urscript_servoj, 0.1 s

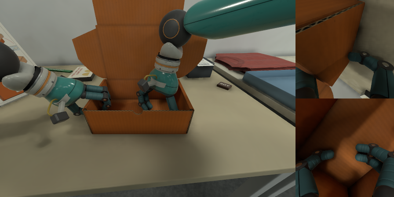R joints 82 33 -82 80 87 -67 16, 472 -20 4, -7 17 -98, 69 72 8, 42, tips 0 -30 129, 12 29 130, -12 29 130. L joints 46 61 -54 110 57 -41 -24, 481 141 23, 41 -50 -76, -1 83 -55, 15, tips 0 15 125, 12 -17 130, -12 -17 130. Torso joints 471. Base. Head 0 35. Camera 193 0 259, 82 0 -57, 0 -100 0
servoj([1.4363, 0.5768, -1.4267, 1.3961, 1.5247, -1.1775, 0.2724]) # right
rq_move(170) # right
set_thumb([0.000, -0.030, 0.129]) # right
set_index([0.012, 0.029, 0.130]) # right
set_middle([-0.012, 0.029, 0.130]) # right
servoj([0.7953, 1.0577, -0.9427, 1.9270, 0.9978, -0.7209, -0.4120]) # left
rq_move(225) # left
set_thumb([0.000, 0.015, 0.125]) # left
set_index([0.012, -0.017, 0.130]) # left
set_middle([-0.012, -0.017, 0.130]) # left
set_torso([0.471])
set_base([0.000, 0.000, 0.0000])
set_head([0.0009, 0.6091])

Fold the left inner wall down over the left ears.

servoj([1.4257, 0.5813, -1.4282, 1.4015, 1.5116, -1.1539, 0.2716]) # right
rq_move(163) # right
set_thumb([0.000, -0.034, 0.133]) # right
set_middle([-0.012, 0.030, 0.131]) # right
servoj([0.7833, 1.0377, -0.9519, 1.9003, 0.9770, -0.6999, -0.4203]) # left
rq_move(231) # left
set_thumb([0.000, 0.014, 0.127]) # left
set_index([0.012, -0.014, 0.129]) # left
set_middle([-0.012, -0.015, 0.129]) # left
set_torso([0.469])
set_base([0.000, 0.000, 0.0003])
